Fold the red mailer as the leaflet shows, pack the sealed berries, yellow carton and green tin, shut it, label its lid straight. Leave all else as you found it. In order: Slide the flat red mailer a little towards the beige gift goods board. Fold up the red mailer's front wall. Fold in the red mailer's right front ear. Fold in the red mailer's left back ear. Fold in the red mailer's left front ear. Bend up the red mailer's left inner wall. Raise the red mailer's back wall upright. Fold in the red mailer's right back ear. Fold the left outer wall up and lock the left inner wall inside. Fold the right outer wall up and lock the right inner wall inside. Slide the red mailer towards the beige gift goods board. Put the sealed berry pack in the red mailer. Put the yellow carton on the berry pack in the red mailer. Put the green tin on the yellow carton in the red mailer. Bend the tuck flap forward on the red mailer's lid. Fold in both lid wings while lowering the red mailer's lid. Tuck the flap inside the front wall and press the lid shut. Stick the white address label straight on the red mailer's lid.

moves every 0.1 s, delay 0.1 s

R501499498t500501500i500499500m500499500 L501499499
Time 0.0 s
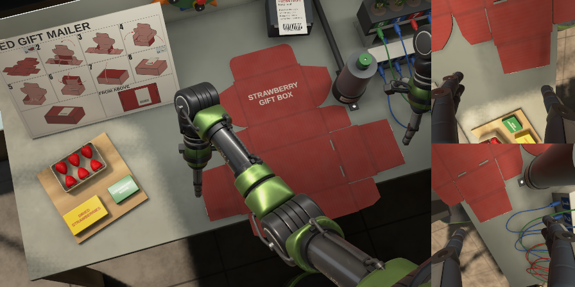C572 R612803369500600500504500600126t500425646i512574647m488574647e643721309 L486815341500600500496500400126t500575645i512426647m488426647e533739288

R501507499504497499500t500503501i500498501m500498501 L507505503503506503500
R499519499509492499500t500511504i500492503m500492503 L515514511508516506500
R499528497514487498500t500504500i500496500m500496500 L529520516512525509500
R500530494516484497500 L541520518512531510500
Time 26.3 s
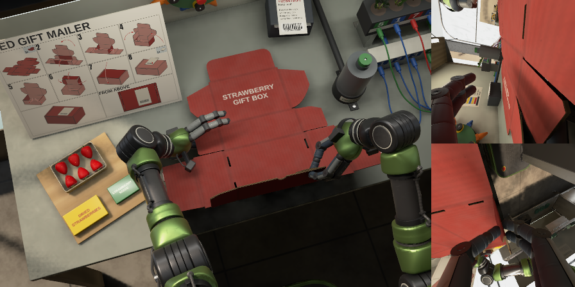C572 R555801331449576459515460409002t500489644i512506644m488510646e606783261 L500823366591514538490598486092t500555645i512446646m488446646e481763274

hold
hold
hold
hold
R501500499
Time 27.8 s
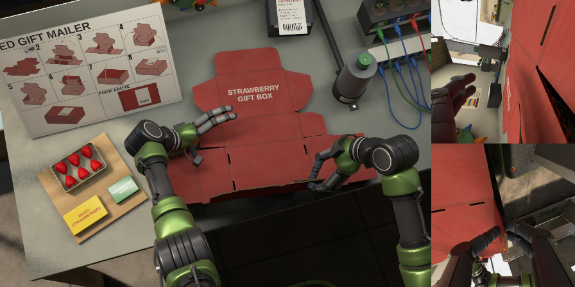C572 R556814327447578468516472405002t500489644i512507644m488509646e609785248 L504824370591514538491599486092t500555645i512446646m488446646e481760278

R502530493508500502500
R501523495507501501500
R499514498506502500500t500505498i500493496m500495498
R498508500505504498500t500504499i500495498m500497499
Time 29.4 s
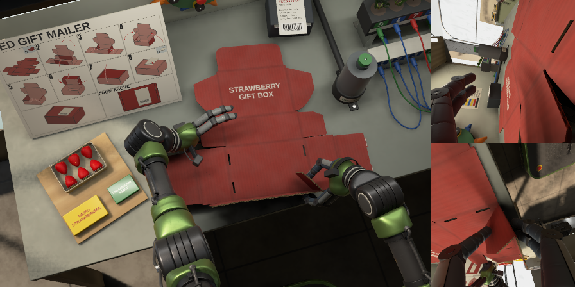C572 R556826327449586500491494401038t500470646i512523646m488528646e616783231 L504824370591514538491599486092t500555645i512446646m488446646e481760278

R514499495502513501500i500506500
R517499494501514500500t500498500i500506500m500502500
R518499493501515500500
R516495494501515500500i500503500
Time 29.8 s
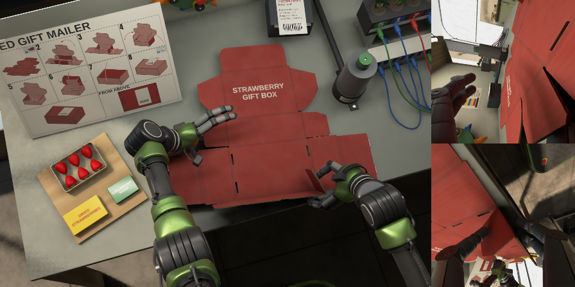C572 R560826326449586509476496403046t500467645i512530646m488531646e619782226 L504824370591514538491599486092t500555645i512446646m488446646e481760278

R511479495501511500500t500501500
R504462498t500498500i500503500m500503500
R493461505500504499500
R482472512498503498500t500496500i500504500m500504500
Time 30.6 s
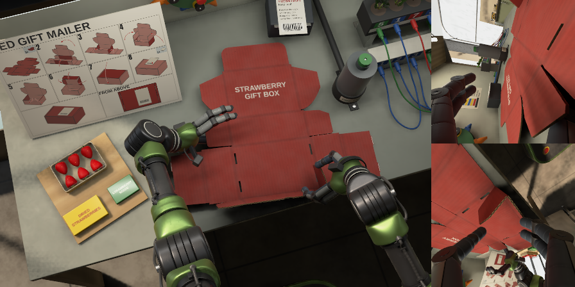C572 R554815332456588515460495409059t500461645i512537646m488537646e616784236 L504824370591514538491599486092t500555645i512446646m488446646e481760278

R463525522496506491500t500496500i500504500m500504500
R462532522495506490500t500496500i500504500m500504500
R465537520495505490500
R469537518496505491500i500502500
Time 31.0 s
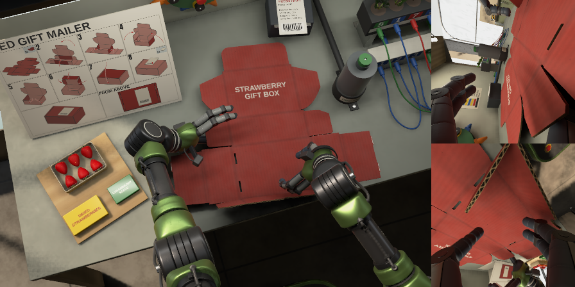C572 R544823339465593513454495411067t500457645i512541646m488541646e609785247 L504824370591514538490599486092t500555645i512446646m488446646e481760278

R480533511 Lt500499501
R489527505i500501500
R497521501
R501516499500500500500 Lt500499500
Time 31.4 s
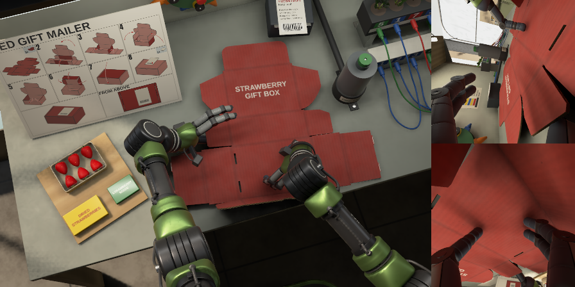C572 R537834343471595511451495413069t500456645i512542646m488542646e601784256 L504824370591514538491599486094t500557646i512446646m488446646e481760278

R501513499
Lt500495500
Rt500499501i500500501 Lt500494500
R501509498t500498501 Lt500493500
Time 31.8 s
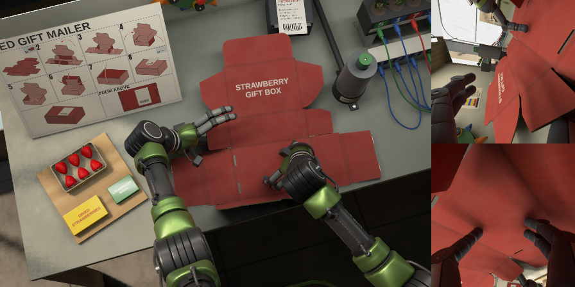C572 R537835343471595512450496413069t500457645i512543646m488542646e601784256 L504824369591514538490599486096t500559645i512446646m488446646e481760278

Lt500493501
Rt500497501 Lt500492501
Ri500499502 L507499502503503503500
L518500506508509509500t500491501
Rt500497501 L524500507513514514500t500494501i500503500m500503500
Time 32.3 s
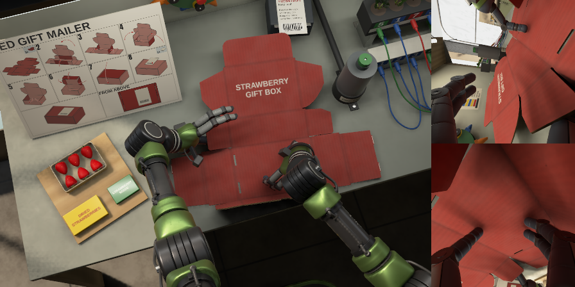C572 R537835343472595512450496413069t500456645i512543646m488542646e601784256 L505824370592515537489599488095t500558645i512446646m488446646e481759278

Rt500498501 L525498506515515514500t500491501i500506500m500506500
Rt500500501i500503502 L520495500516514511500t500485501i500511500m500511500
Rt500501501i500505502 L513491494515512508500t500475500i500516500m500516500
Rt500502500i500507501 L508489489515511507500t500474500i500514500m500514500
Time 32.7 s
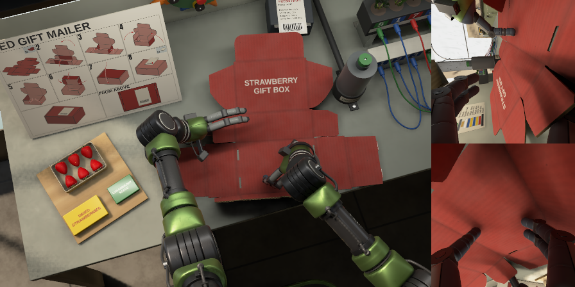C572 R537835343472595512450496413071t500453646i512538646m488542646e601784256 L511824371594524526473596507086t500556645i512454646m488454646e485760279

Rt500503500i500508501 L506489486515509507500t500475499i500510500m500510500
Rt500504500i500509501 L506490485516507507500t500497500i500494500m500494500
Ri500510501 L506491485517506508500
Rt500505500i500511501 L506493485517506508500t500498500i500495500m500495500
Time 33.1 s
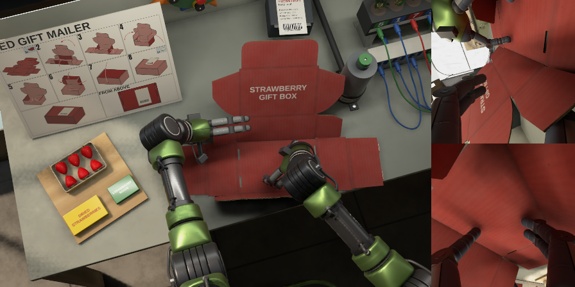C572 R537835344472595512450496413070t500453645i512538646m488542646e601784256 L512821367594528521467591526068t500546645i512461647m488461647e488767271

Ri500512501 L505495484517506508500i500499500
Rt500505501 L505497484516506508500t500495500i500503500m500503500
Ri500511502 L504497484516506508500t500486500i500509499m500509499
Ri500511502 L504498483517507509500t500478498i500514498m500514498
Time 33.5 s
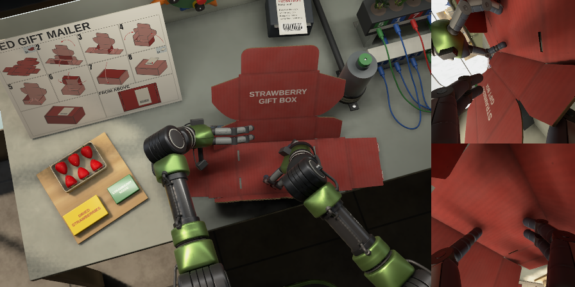C572 R537835344472595512451496413069t500456645i512542646m488542646e601784256 L513820362592533521461580545075t500551645i512459647m488459647e491773262

L505498480519509510500t500469496i500519497m500519497
L505500476522510512500t500479498i500510499m500510499
L504502473524512513500t500500501i500493502m500493502
Rt500499500i500504500 L499504483517508512500t500508502
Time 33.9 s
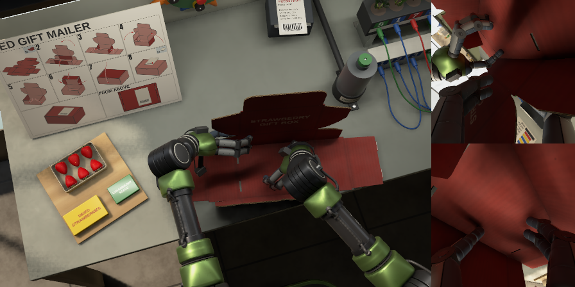C572 R537835343471595512451496413069t500459646i512547647m488542646e601784256 L514819356590539520458563565038t500530644i512475645m488475645e494777253

Ri500503500 L491505504503502509500t500508502
Rt500498500i500502500 L478508519493496507500t500503501i500497500m500497500
L465509521490494506500t500500501
Rt500498501i500501501 L454509513494495507500t500497499i500503499m500503499
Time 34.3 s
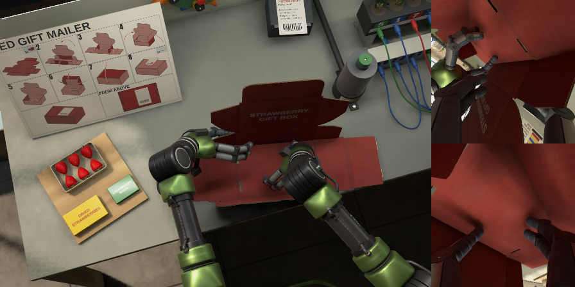C572 R537835343471595512451496413069t500458645i512547647m488542646e601784256 L510821357586547520453555569058t500540646i512465647m488465647e494779250

Rt500497501 L449508504498497509500t500487498i500509499m500509499
Rt500496501i500499501 L448507499502499511500t500480495i500514497m500514497
Ri500499501 L448506497505500513500t500475493i500518496m500518496
Rt500496501i500499501 L457505497505500511500t500484495i500512497m500512497
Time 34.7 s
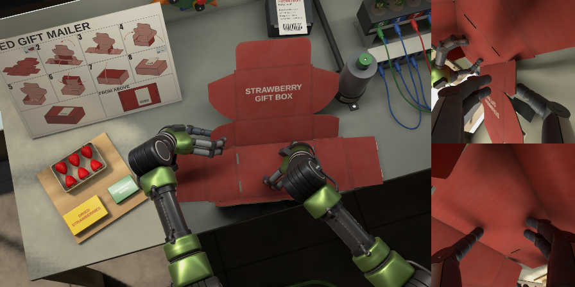C572 R537835343471595512451496413069t500458646i512546647m488542646e601784256 L494824359580556522446552566033t500525643i512475645m488475645e490776255

Ri500499501 L473503498t500509504i500492503m500492503
Ri500498501 L488502499501500504500
Rt500496500 Lm500489503
Ri500497501 L500500500500500501500
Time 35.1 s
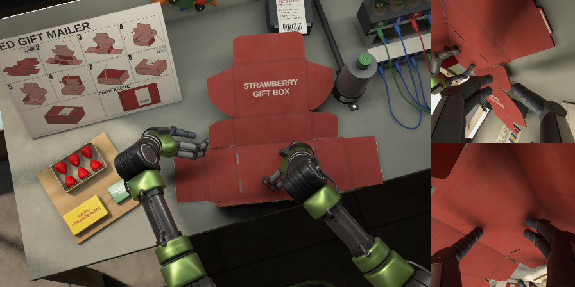C572 R537835343471595512451496413070t500457646i512545647m488542646e601784256 L485825359575561524442545568038t500527645i512473646m488473646e487775255

Rt500495500 Lt500502500
Ri500497501 L500500501501500501500t500498500i500501500m500501500
Ri500496501 L496505511504499504500t500498500i500502500m500502500
L492510521507498507500t500497500i500504500m500504500
Ri500496501 L489513530509496510500t500495498i500504499m500504499
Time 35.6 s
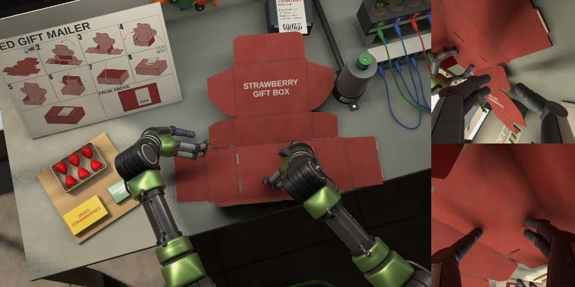C572 R537835343471595512451496413070t500456645i512545647m488542646e601784256 L484826359574562525441543569040t500529646i512471647m488472647e487775255

Ri500496501 L489515533510496511500t500497500i500504500m500503500
L491515535509497511500t500496499i500503499m500503499
Ri500495501 L497516533507501509500t500490497i500507498m500507498
Rt500495501 L514514528501510503500t500498500i500502500m500502500
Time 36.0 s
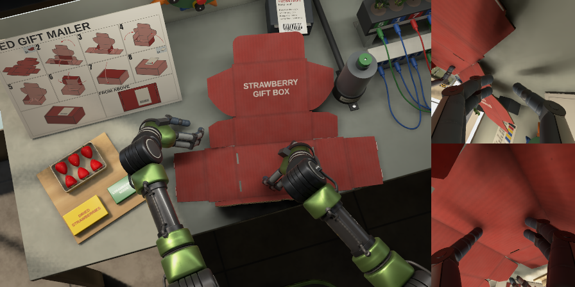C572 R537835343471595512451496413070t500456645i512545647m488542646e601784256 L480831371565567535435527571031t500524645i512476646m488476646e486772262

L530512519495517497500t500497500i500503500m500502500
Ri500494501 L532506507494515493500t500502501i500500501m500499501
L523502496496507491500t500505501i500497501m500497501
L513495490496501488500t500509501i500493501m500494501
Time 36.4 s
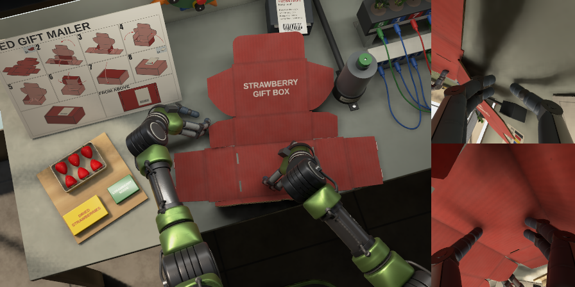C572 R537835343471595512451496413070t500456646i512545647m488542646e601784256 L488835377571566523446531578024t500520644i512479646m488479646e484764274

Ri500493500 L511491488493500485500t500506501i500493501m500493501
L515489488490501483500t500507500i500487501m500487501
L521489489489502483500t500503500
L527491489489501484500t500504500i500486500m500486501
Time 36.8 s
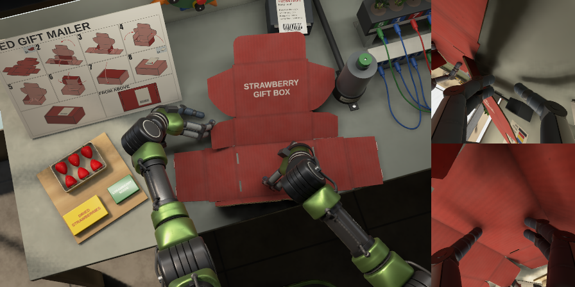C572 R537835343472595512451496413071t500455646i512544646m488542646e601784256 L490831374580557518452543577035t500528645i512476646m488477646e482763275

L532494490490501485500i500492500m500489501
L535497492491500486500i500499500m500492501
L536500494492500488500t500499500i500504500m500499500
Ri500493501 L532502496493500490500t500499500i500505500m500503500
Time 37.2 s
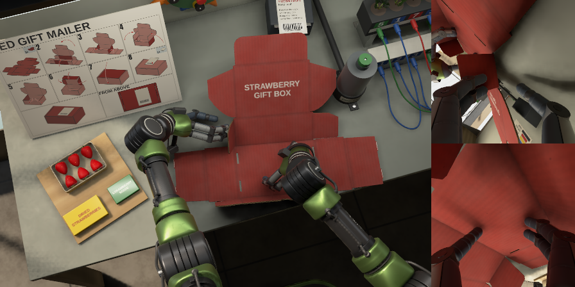C572 R537835343472595512451496413070t500456646i512544646m488542646e601784256 L499829371589544511462559571049t500532645i512465647m488466646e483761277

Rt500496500 L527504497495500493500t500497500i500505500m500505500
L520503499496499495500i500505500m500504500
Ri500492501 L516503499497499497500t500495500i500505500m500504500
L513502500498499498500i500505500m500504500
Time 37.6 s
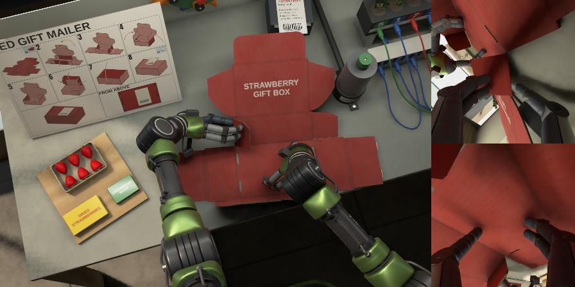C572 R537835343471595512451496413070t500456646i512544647m488542646e601784256 L509829369593536509468567567042t500529645i512470647m488470646e485760278

L510502499498499498500t500495500i500505500m500504500
L508502500t500501500i500505500m500504500
L506503501499498499500i500505500m500504500
Ri500492500 L506504502499498500500i500500501m500504501
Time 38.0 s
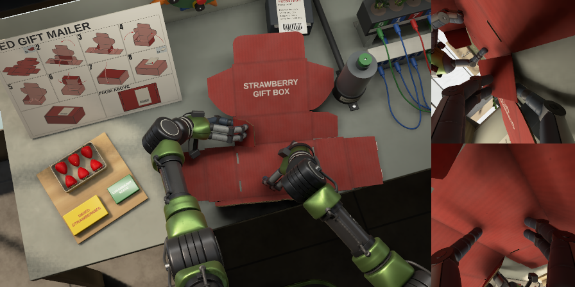C572 R537835343471595512451496413070t500456645i512544647m488542646e601784256 L512830369594533509469570565034t500527646i512477647m488475646e486761279

L505504502499497501500i500499500m500504500
L505504502i500498500m500504500
L504503502499498501500t500496499i500504499m500502499
Ri500491500 Lt500494499i500506499m500503499
